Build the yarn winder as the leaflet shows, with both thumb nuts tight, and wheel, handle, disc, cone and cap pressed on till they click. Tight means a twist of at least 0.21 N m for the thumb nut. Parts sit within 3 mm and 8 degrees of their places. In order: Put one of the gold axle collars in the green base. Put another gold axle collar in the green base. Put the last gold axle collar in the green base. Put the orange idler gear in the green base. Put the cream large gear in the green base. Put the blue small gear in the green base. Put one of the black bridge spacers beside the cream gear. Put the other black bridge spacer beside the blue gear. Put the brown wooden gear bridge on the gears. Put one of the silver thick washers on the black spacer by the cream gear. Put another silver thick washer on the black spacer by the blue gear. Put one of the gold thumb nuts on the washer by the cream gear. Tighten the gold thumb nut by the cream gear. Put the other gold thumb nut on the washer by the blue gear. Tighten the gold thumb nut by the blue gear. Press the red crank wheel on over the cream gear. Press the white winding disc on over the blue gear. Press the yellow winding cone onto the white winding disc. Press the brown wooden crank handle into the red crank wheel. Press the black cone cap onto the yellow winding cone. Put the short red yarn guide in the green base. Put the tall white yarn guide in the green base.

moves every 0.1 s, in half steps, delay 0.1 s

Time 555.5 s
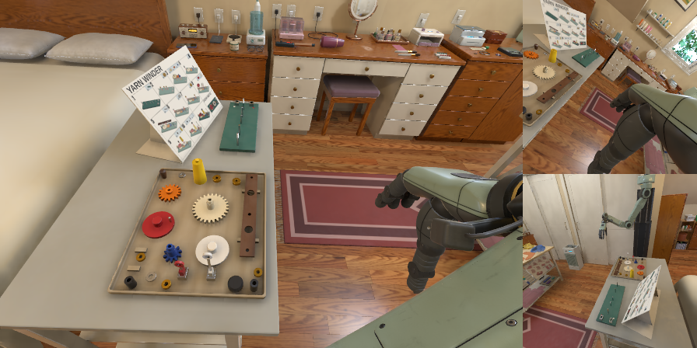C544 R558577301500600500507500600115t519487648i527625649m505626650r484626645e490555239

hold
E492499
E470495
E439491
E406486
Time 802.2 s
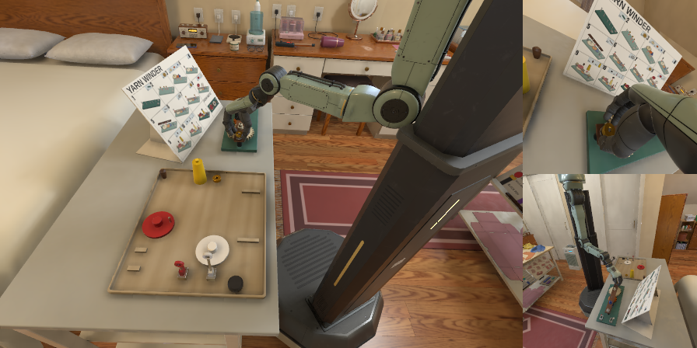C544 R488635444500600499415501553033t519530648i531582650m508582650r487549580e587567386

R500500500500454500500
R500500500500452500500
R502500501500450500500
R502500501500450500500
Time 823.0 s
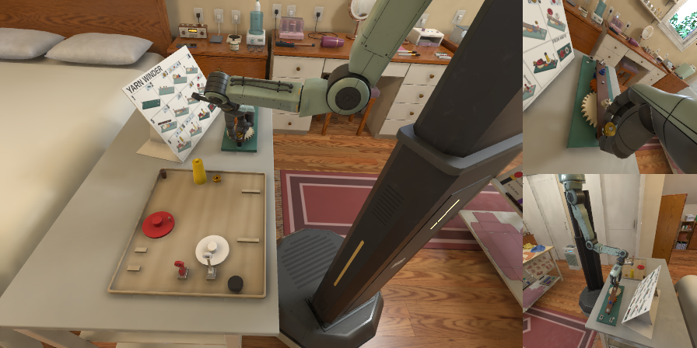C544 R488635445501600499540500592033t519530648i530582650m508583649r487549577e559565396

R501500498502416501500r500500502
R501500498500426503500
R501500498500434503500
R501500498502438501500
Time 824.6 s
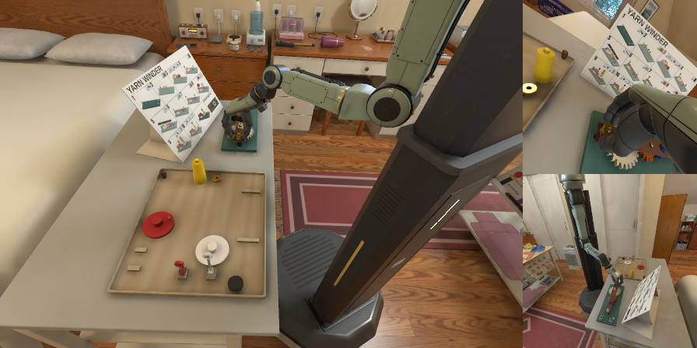C544 R488635445500600500404500527034t520530649i530582650m508583650r487549579e585567387

R502498501500450500500t500501499
R502500501500448500500
R502502501500440500500
R503502500498432499500
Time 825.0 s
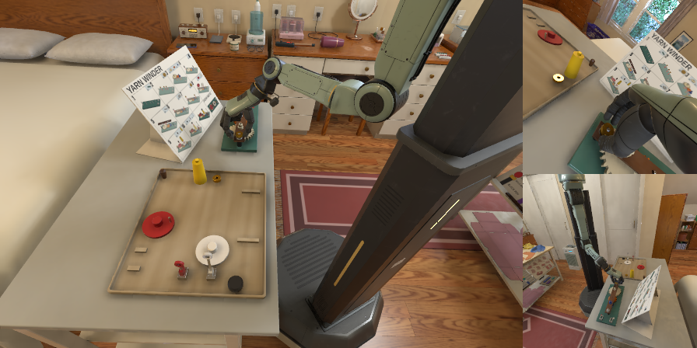C544 R489635445499600500401499487033t520530648i530582650m508583650r487549579e579567391

R502500501500426497500
R502500501500418497500
R500500500498412499500i500499500m500498500
R502500501500408497500t500499500m500499500
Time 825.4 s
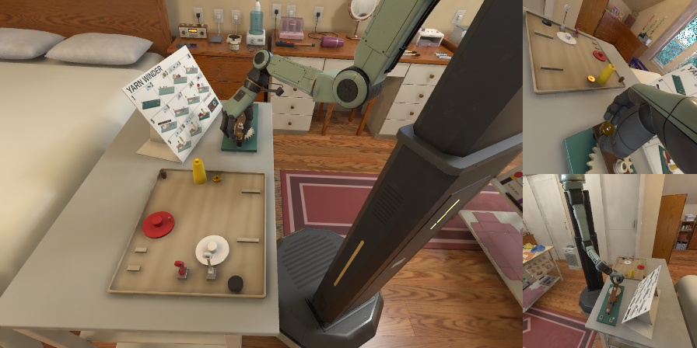C544 R489635445499600501425500434033t520530648i530582650m508582650r487549579e568565404

R502500501500402497500t500506499i500496499m500497499r500500499
R502500501498402496500t500501500i500498500m500498500r500500501
R500498503500406497500t500504500i500496500m500495500
R500498500500456497500t500502501i500497501r500500501
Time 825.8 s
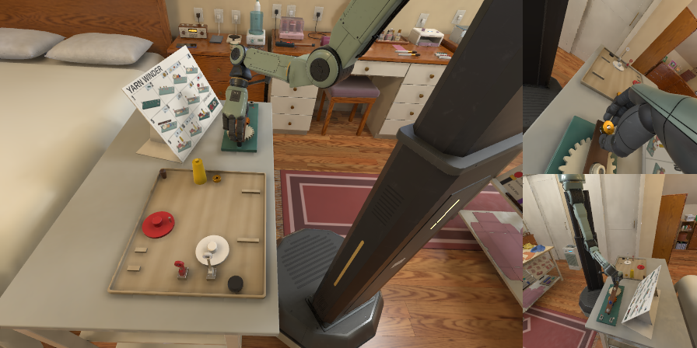C544 R489636445499600500489500401027t520533648i530579650m508580650r487549579e551559418

R501498498501532496500i500495500m500495500
R503500500500582497500t500503500i500501500m500495500
R504500498500596500500t500502500
R501500498500598500500t501512497i499493498m500496498r500500498
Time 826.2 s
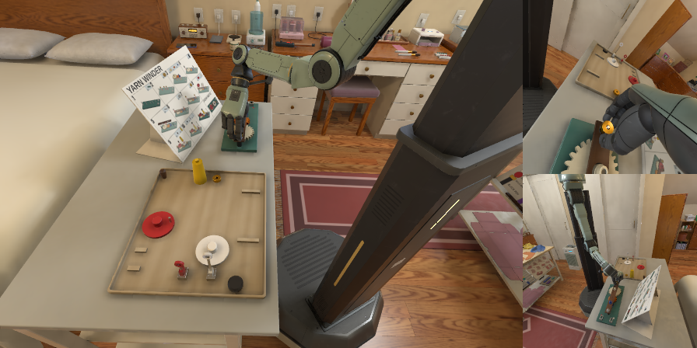C544 R489635445500600500462500408023t519534649i530577650m508574650r487549580e553560417

R500502497500596500500t503523493i499486496m500491495r500500496
R498502496500592500500t505532488i498482495m499487493
R498500496500584500500i498486495r500500496
R499500494502576501500t506532488i498486496m499488495r500500497
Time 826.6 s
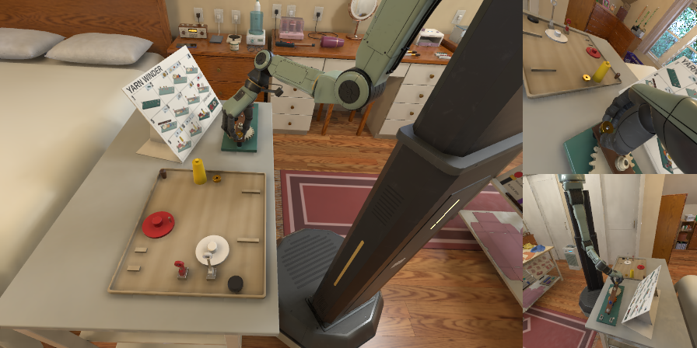C544 R489635445501600499411500455018t518536648i531574649m508572649r487549576e569566403

R497500495502570501500r500500497
R497500495502562501500r500500497
R497500495502554501500t507529490i498487496m500490496r500501497
R495500496502550501500t507526491i498489496m500491496r500501497
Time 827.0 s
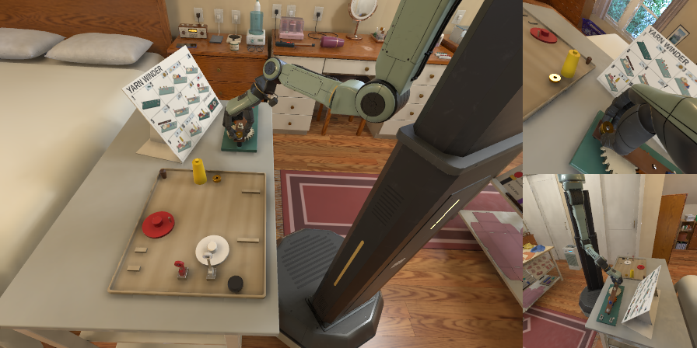C544 R489635445500600499400500504018t517536648i531573650m508572649r487549572e579567391

R494500495502550501500t507523493i498491497m500493497r500501497
R494500495500548500500t507521493i498492497m500494497r500501497
R494500495500544500500t507521494i499493498
R494500495502542501500t507520494m500495498r500502498
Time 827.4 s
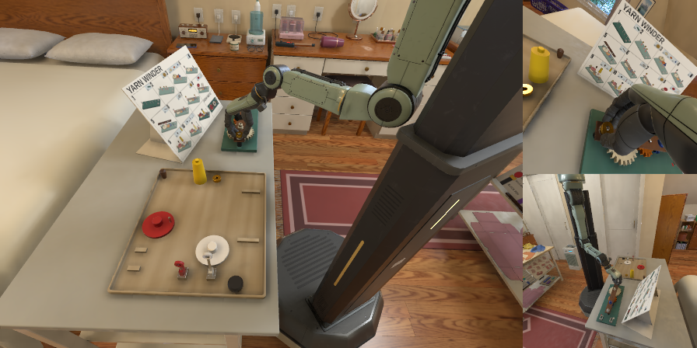C544 R489635445501600499408501540019t517535649i530573650m508572649r487550568e585567386

R494500495502544501500t507524492i499491497m499493497
R493500496502544501500t508526492
R491500495501544498500i498490497m499492497
R491500495501544498500t508527491
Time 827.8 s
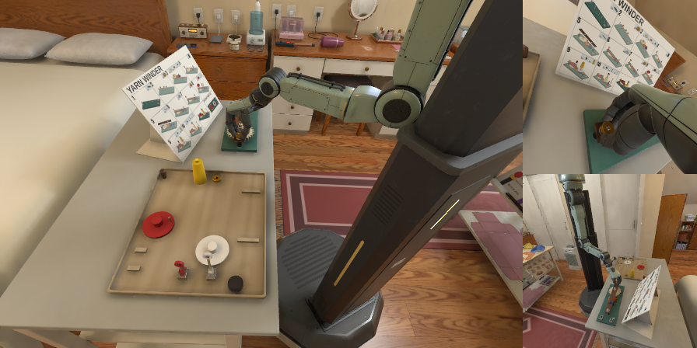C544 R489636445500600499426501567018t518535648i531573650m507572649r487552567e588567386

R491500498502546501500i498489496m500491496
R491500498502546501500
R490500500502550501500
R490500500500556500500
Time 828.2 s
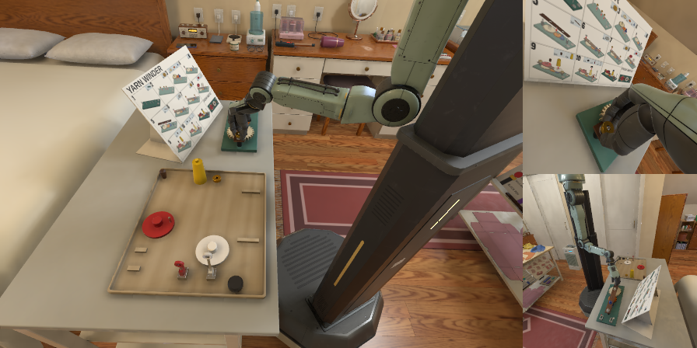C544 R489636445500600500454500589018t518536648i530574650m507572649r487552567e586567388

R490500500500560500500t509527491i498488496
R489500501500562500500t508528490i498487496
R489500501500570500500
R487500503501580498500
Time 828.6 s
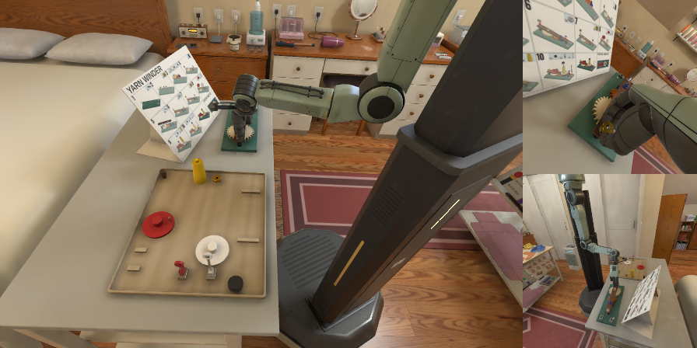C544 R490636445500600499499501600018t519536648i530574650m507572649r487552567e578567391

R487500503501586498500
R489500504500592500500
R489500507500594500500t505515496i499492498m500495498
R489498507501592498500t500501500i500499500m500499500
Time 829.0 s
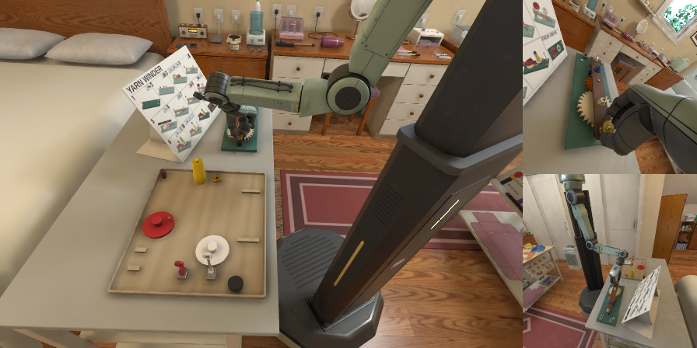C544 R489636445499600500562501579018t519536648i530574650m507572649r487552567e559565396

R492498506501582498500t500499500i500501500m500500499
R492498506498548499500t501499500m500500499
R495498506498516499500t502499500i500501500
Ri500501500m500499500
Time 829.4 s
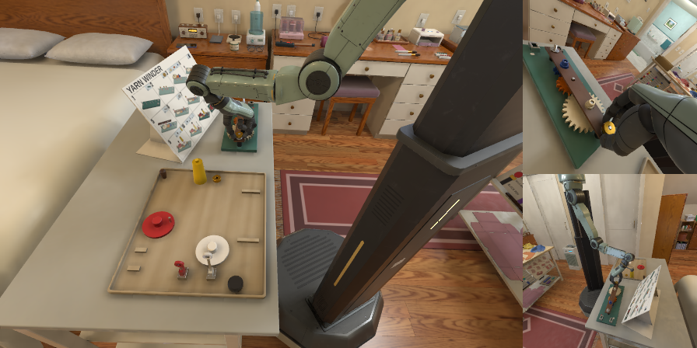C544 R489636445500600499591500542023t518534648i530576650m507576649r487552567e543559403

Rt500497500i500503500m500500499
R497500500502490501500t500498500
R496500502500458500500t500496500i500505500m500504499r500498504
R497500500500426500500t501498500m501505500r500497507
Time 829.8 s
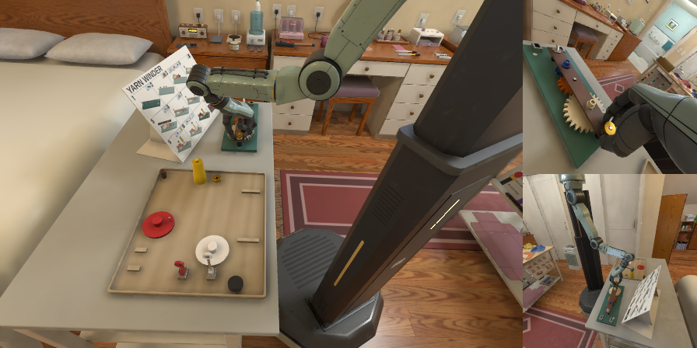C544 R488636446500600500588500548027t518532648i530578650m507578649r487552567e543559403

R500500497502410501500i500503500m501505501r500497509
R501500498502406501500r500499507
R501500498502410501500m500501501r500500505
R501500498502414501500m500499500r500500503
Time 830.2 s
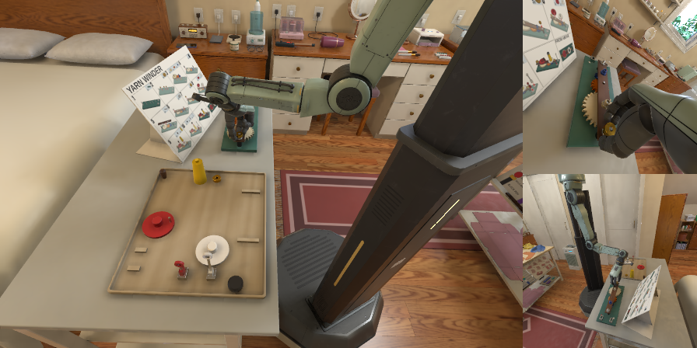C544 R488635445501600499538501592033t519530648i530582650m508583650r487549577e560565396

R501500498502418501500
R501500498502426504500r500500501
R501500498502434504500r500500501
R501500498500440503500
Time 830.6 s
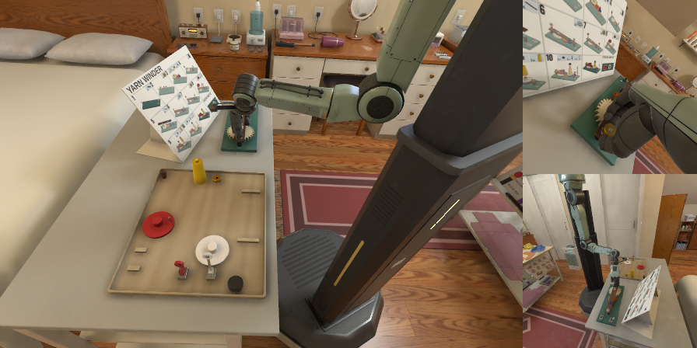C544 R488636445501600500479501598033t519530648i530582650m508582650r487549579e578567391

R501500498500446503500
R500500500502450501500
R500502500500454500500
R501502498499456502500
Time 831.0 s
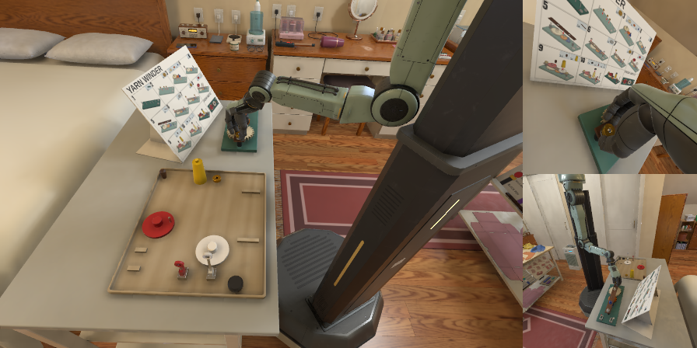C544 R488635445501600500442500581033t519530648i530582650m508582650r487549580e586567388

R501500498499456502500
R502500501499456502500
R502500501499458502500
R502500501502458501500
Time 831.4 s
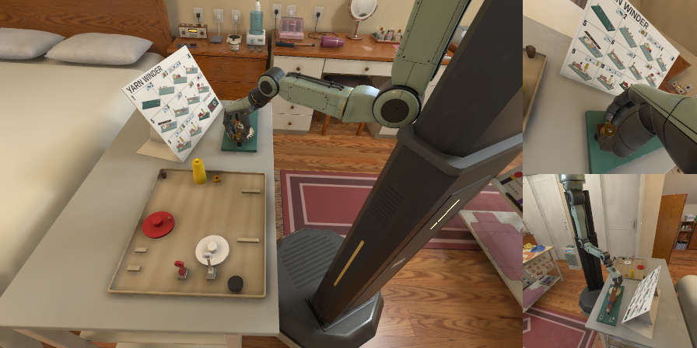C544 R488636445500600499418501557033t519530648i530582650m508582650r487549580e587567386

R500500500500458500500
R500500500500456500500
R502500501500452500500
R502500501500450500500
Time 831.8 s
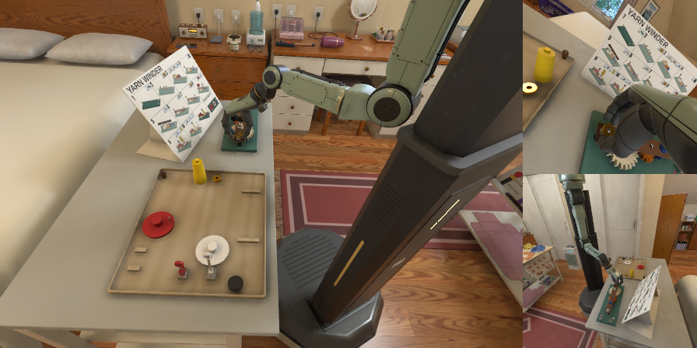C544 R488636445500600500404500527033t520530648i530582650m508582650r487549580e585567387

R502500501500450500500
R502500501498448499500
R500500500498440499500
R501500498498432499500
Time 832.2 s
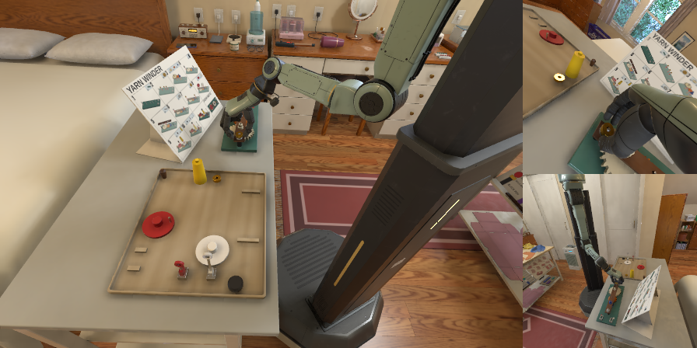C544 R488635445500600500401500486033t519530648i530582650m508582650r487549580e579567392

R503502500498424499500
R503502503500418497500
R502500501500412497500t500501500i500498500m500498500
R502500501500406497500i500499500m500499500
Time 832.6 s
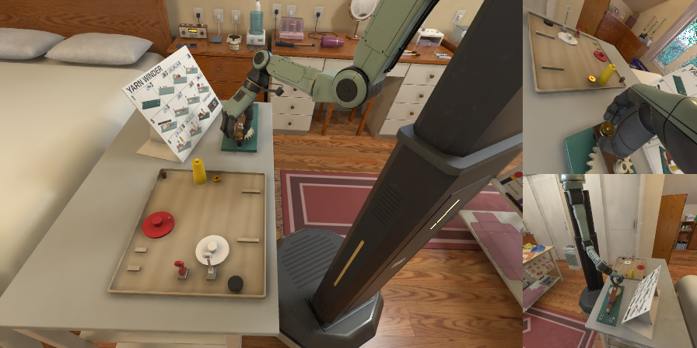C544 R489636445499600501426500433033t519530648i530582650m508582650r487549580e568565404

R500500503500402497500t501507499i500496499m500497499r500500499
R500498503498402496500t500502500i500498500m500498500r500499500
R502498501498408496500t500504500i500495500m500495500r500499500
R501498498500464497500r500500501
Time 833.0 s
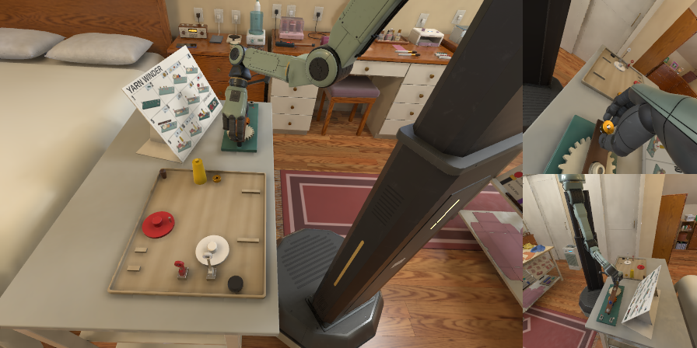C544 R489636445499600500490500400026t520534648i531579650m508579649r487548579e551559419

R500498497500542497500t500503500i501500500m500495500
R503500500500586497500t500500501i500501500m500495500
R504500498500596500500t501509498i499494499m500496499r500500498
R503502497500598500500t503522493i498488497m499492496r500500496
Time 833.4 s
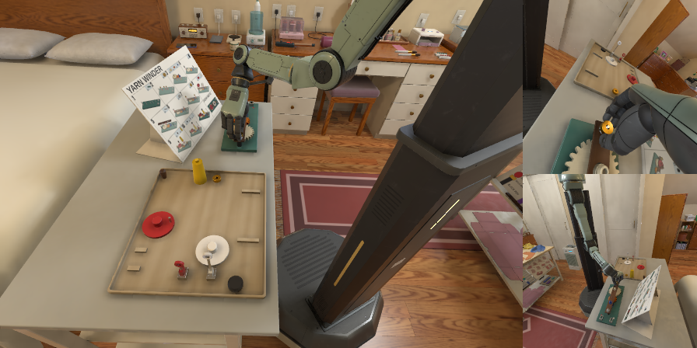C544 R489635445500600500459500409023t519534649i531578650m508575650r487548580e553560417

R500502497500596500500t504531488i498484494m499488493
R498500496500590500500t504529489i498486495r500500496
R498500496502584501500t504530489i498485495m500488495r500500497
R497500497502576501500r500500497
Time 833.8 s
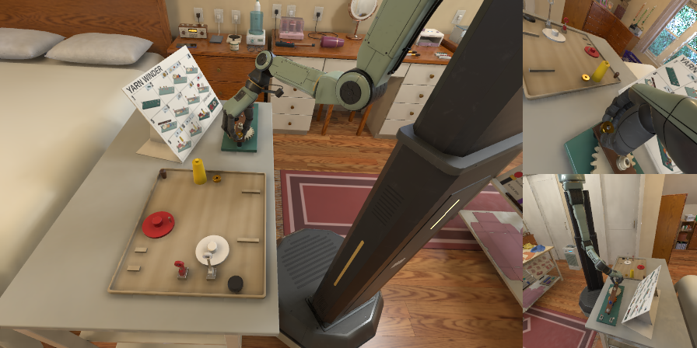C544 R489636445501600499410500457017t518537648i531574649m508572648r487548575e569566402

R495498496502568501500r500500497
R495500496502560501500t506531489r500501497
R495500496502556501500t507529490i497488496m499489496r500501497
R494498498502552501500t508528490m499490496r500501497
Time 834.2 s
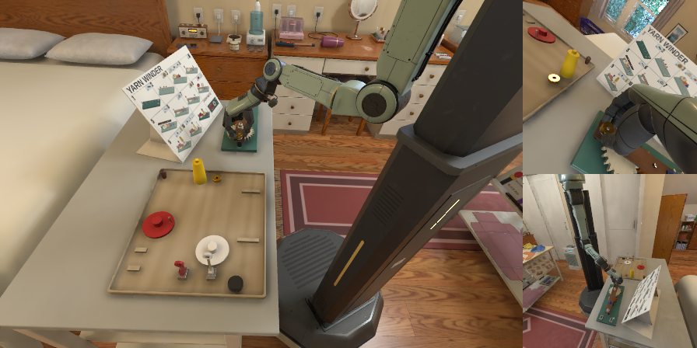C544 R489636445500600499400500506017t516536648i532573649m508572648r487549571e580567391

R494498498502548501500t508526491i497490497m499491496r500501497
R494500498502546501500t508525492m500492497
R494500498500544500500t507524492i498490497r500502498
R494500498500542500500t507524493m500493497
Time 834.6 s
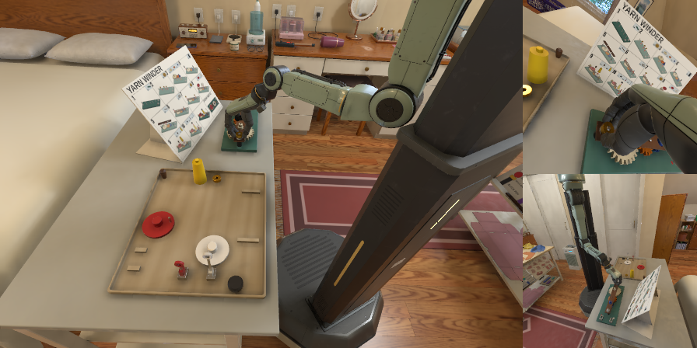C544 R489636445500600499409500541018t517536648i531573650m508572649r487550568e586567386

R494500498502544501500t507523493i498490497
R493500496502544501500t507522493i498491497
R493500496501542498500
R493500499501544498500m500493497
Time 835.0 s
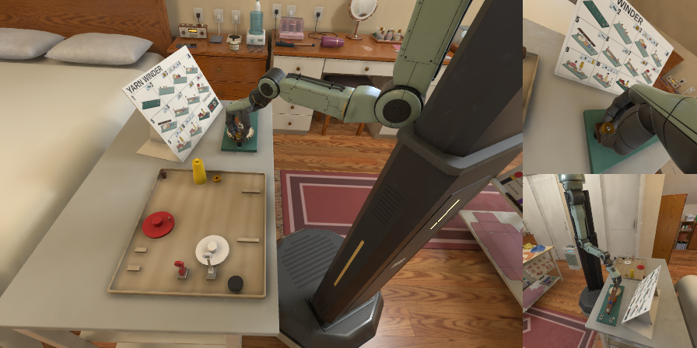C544 R489636445500600499427501569018t517536648i530573650m508572649r487552567e588567386

R493500499502546501500t508524493i498490497m500492497
R491498498502548501500t508525492i498489497
R490498500500550500500i498489496
R492500501500550500500
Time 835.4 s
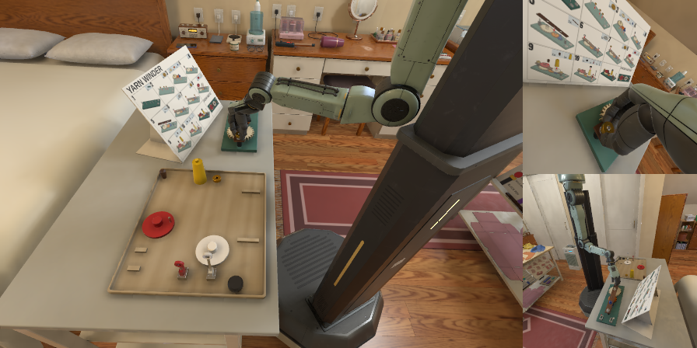C544 R489636445500600500456500590018t517536648i530574650m508572649r487552567e586567388

R490498500503534500500t508524492
R490498500503514500500
hold
hold
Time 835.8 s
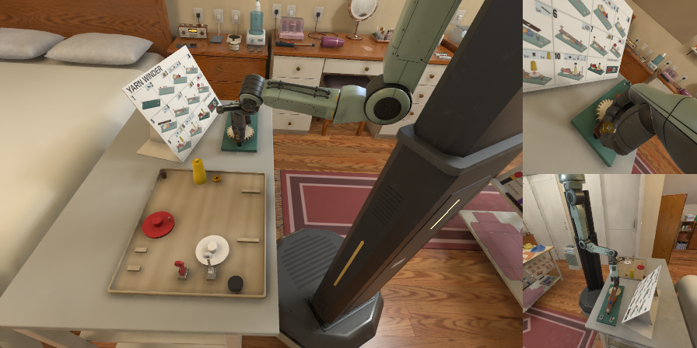C544 R489636445500600500475500597018t518536648i530574650m508572649r487552567e582567390

R490500502500530500500t508525491
R490500502500562500500
R490500502500576500500
R490500502500582500500t507526491i498488496m500491496
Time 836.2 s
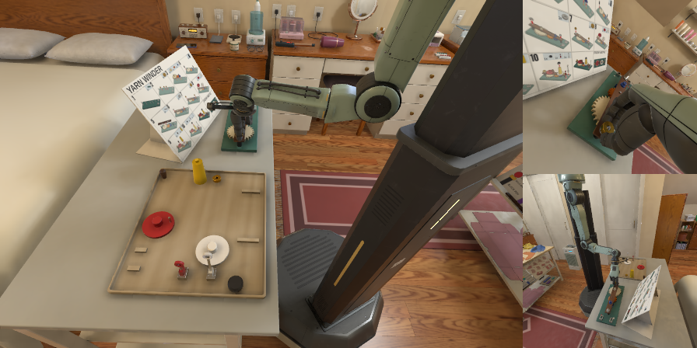C544 R489636445500600500505500600018t518536648i530574650m508572649r487552567e576567392

R490498502500568500500
R489498504501534498500
R491498505501510498500t507527491i498487496
Rt508527491
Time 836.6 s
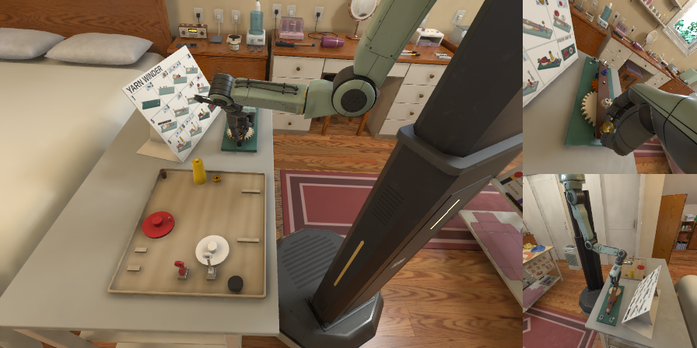C544 R489636445501600500543500590018t518536648i530574650m508572649r487552567e562565395

R492498504
R492498504500516503500
R491500505500554503500
R492500506500582500500t507526491
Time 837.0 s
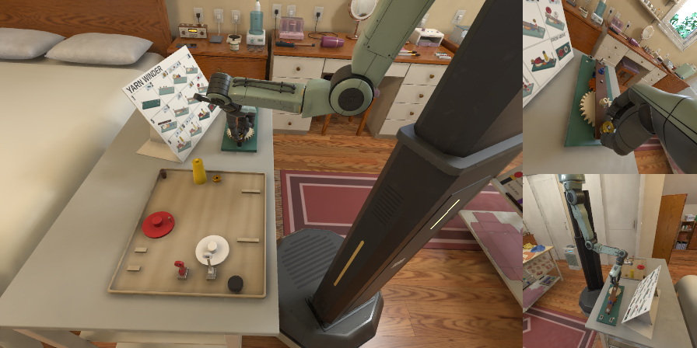C544 R489636445500600499553501585017t518537648i531574650m508572649r487552567e560565396

R492498506501590498500
R492498506501574498500
R494498508500538500500
R495498506t508525492
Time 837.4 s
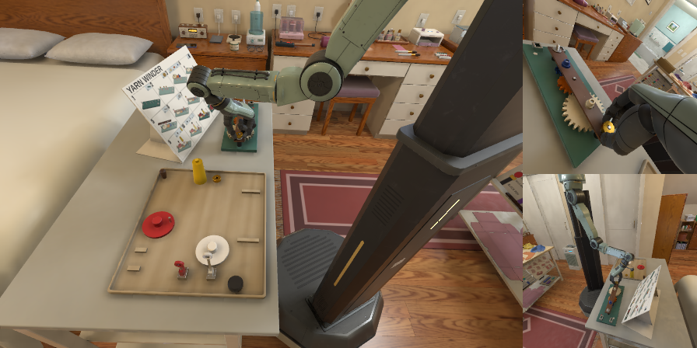C544 R489636445500600500591500543017t518537648i531574650m508573649r487552567e543560402

hold
hold
Rt504514496i499493498m500495498
Rt500501500i500499500m500499500
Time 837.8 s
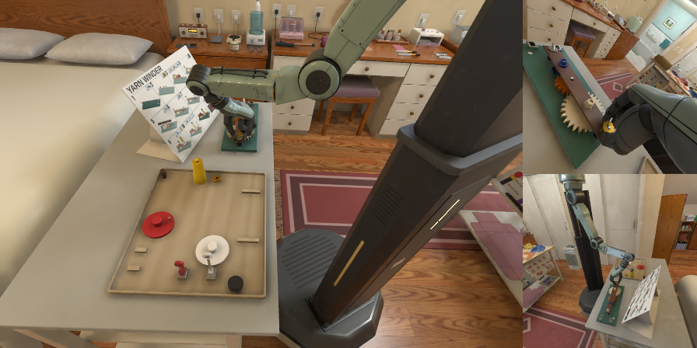C544 R489636445500600499591500541018t518537648i531574650m508573649r487552567e542559403

Rt500499500i500501500m500501500
hold
Rt501500500i500501500m500501500
Rt501499500i500501500m500501500
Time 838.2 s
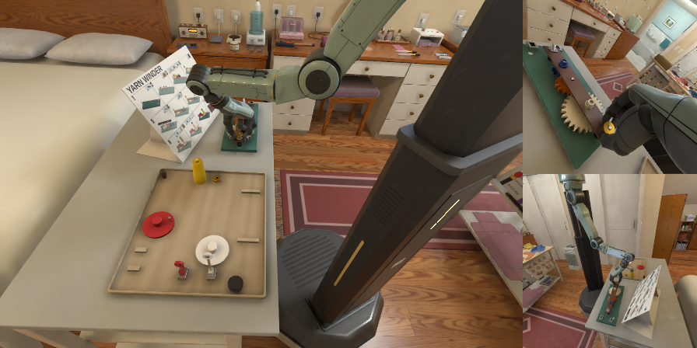C544 R489636445500600499591500541022t517535648i531576650m508575649r487552567e542559403

Rt501498500i500503500m500502500
Rt500497499m500502499
Rt500499500
Rm501500499
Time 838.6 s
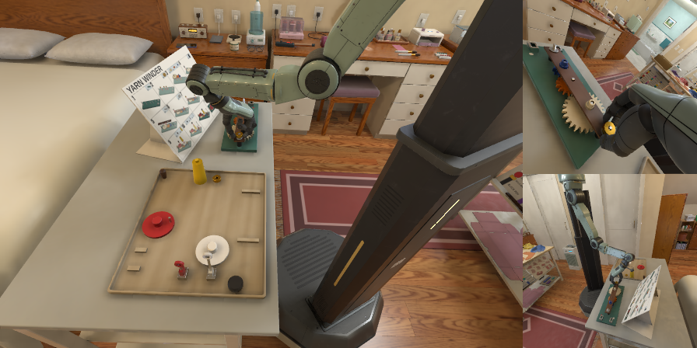C544 R489636445500600500591500541027t518533648i531579650m508578649r487552567e542559403

R499500502500482500500t500498500i500503500m501503500r500499502
R497500500500446500500t501498500m501504500r500498506
R498500499502418501500i500503500m500504500r500499507
R503500497502408501500r500499507
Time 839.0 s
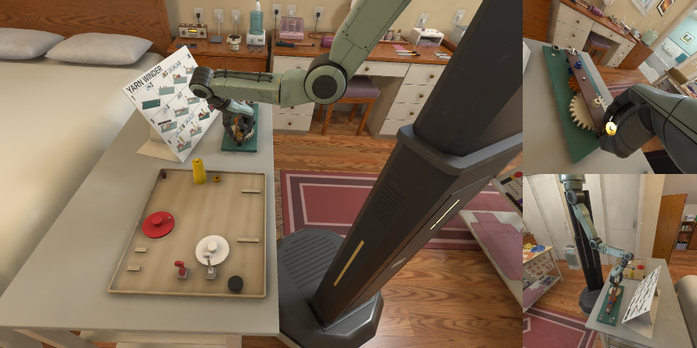C544 R488636446500600499576501564031t518531648i531581650m509582649r487550571e546561401

R503498497502408501500m500500501r500499506
R501500498502412501500r500498505
R500502500502416501500
R500500500502420501500
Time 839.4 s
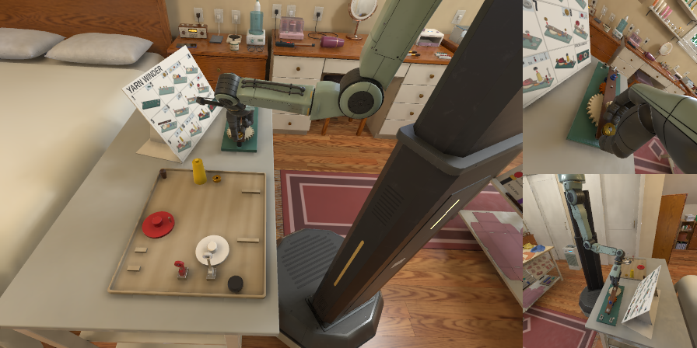C544 R488636445501600499518501598033t519531648i531582650m508583650r487548579e566566394

R501500498502428501500r500500501
R503500497500436503500
R501500498500440503500i500498500m500499500
R501500498500444503500t501502501i500497500m500497500
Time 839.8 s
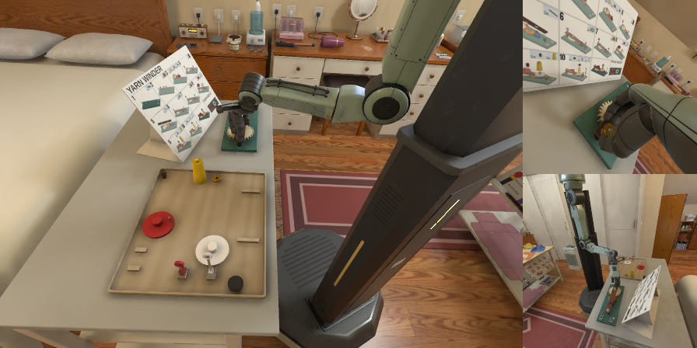C544 R488635445501600499465501594033t519531648i531582650m509582650r487548580e581567390

R501502498500452503500t501504499i500497499m500497499r500500499
R500500500502456501500t502514497i499493498m499493498r500500497
R503500500500456500500t502520494i499490497m499490496r500500496
R502500501499456502500t501516496i499492499m499493498r500500496
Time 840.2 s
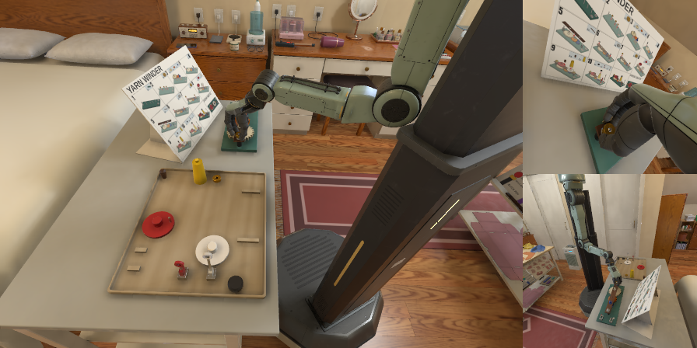C544 R488636444501600500433501574023t521535648i530576649m508577649r487548578e587567387

R499498504500458503500t501521493i499493498m500492497r500500496
R499498504500458503500t500526491i499492497m500489496r500500497
R497498503500458500500m500490496r500500497
R497498503500458500500t499527490i499490497m500488496r500501497
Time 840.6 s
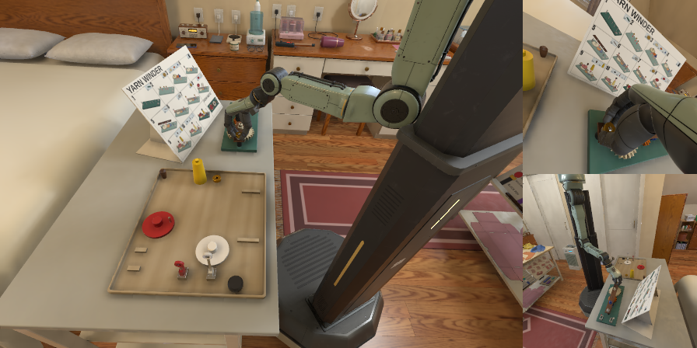C544 R489636444500600500413500549017t523538647i530572648m508575648r487548573e588567385

R496498505499462502500t498527490r500501497
R496498505499494502500r500501497
R496498505500528500500i498491497r500501497
R496498505500542500500
